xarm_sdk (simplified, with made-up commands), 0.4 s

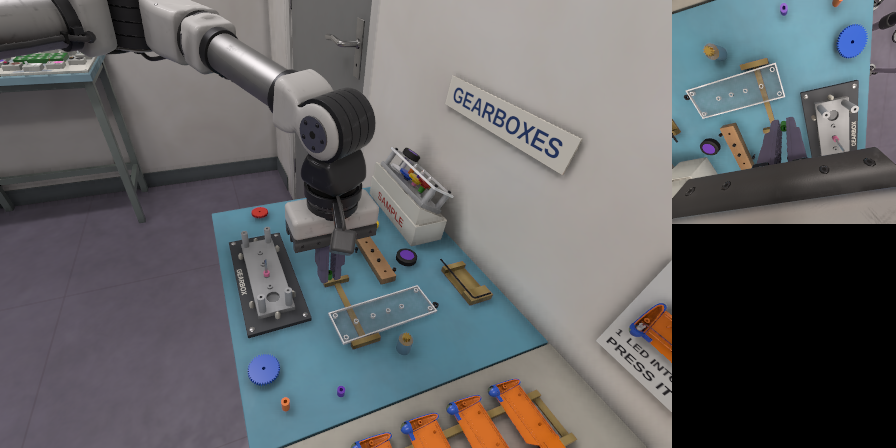R 552 -359 74, 0 -1 -100, -75 66 -1, 9. Base. Camera 241 -512 444, 70 33 -63, 47 -88 5
arm.set_servo_cartesian([551.6, -358.7, 74.5, -179.6, -0.2, -131.3])
arm.set_gripper_position(67)
base.move(0.0, 0.0, 0.0)

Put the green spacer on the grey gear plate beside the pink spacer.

arm.set_servo_cartesian([525.8, -279.8, 65.8, -180.0, -0.2, -131.3])
arm.set_gripper_position(60)
